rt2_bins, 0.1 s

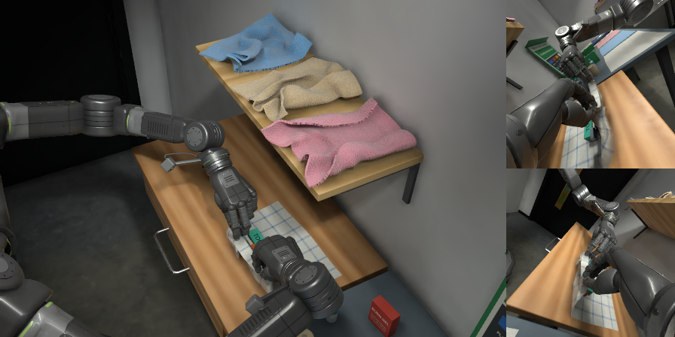R 528 -253 860, 2 38 -93, 3 93 38, 0, tips 17 40 125, 24 52 125, 8 49 126, -10 43 56, -22 42 51. L 528 -128 847, 2 -36 -93, -6 93 -36, 0, tips 16 -43 123, 23 -57 125, 5 -53 123, -10 -43 56, -22 -42 51. Base. Camera 207 -861 1771, 32 66 -68, 89 -45 -1

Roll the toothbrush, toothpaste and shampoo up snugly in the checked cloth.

0 129 128 128 129 130 130 255 128 128 128 128 128 128 128 128 128 128 128 128 128 128 128 128 128 128 127 130 126 255 128 128 128 128 128 128 128 128 128 128 128 128 128 128 128 128 128 128
